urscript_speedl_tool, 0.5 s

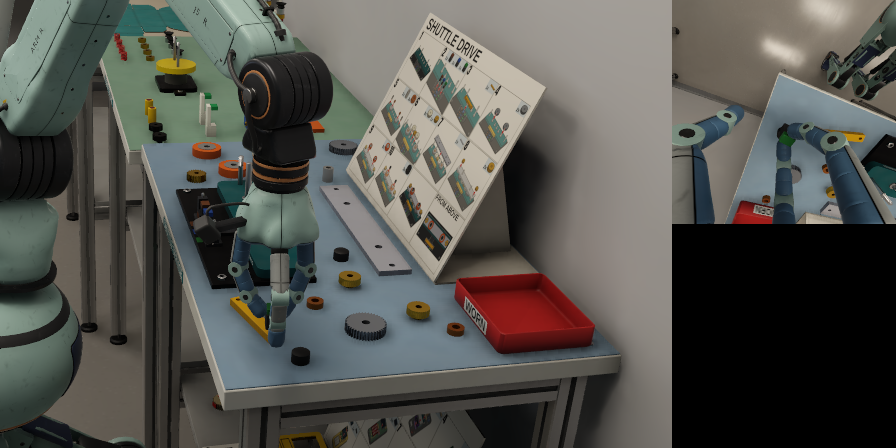R -28 556 1019, 0 100 0, -14 0 99, 41, tips 0 -58 147, 11 7 147, -12 7 148. Base. Camera 639, 3 40 91, 100 -8 0

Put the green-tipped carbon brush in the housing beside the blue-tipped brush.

speedl(in_tool([-0.032, 0.200, -0.050, -0.01, -0.01, -0.08]), a=5)
rq_move(209)
set_thumb([0.000, 0.000, 0.000])
set_index([0.000, 0.000, 0.000])
set_middle([0.000, 0.000, 0.000])
set_base([0.000, 0.000, 0.000])
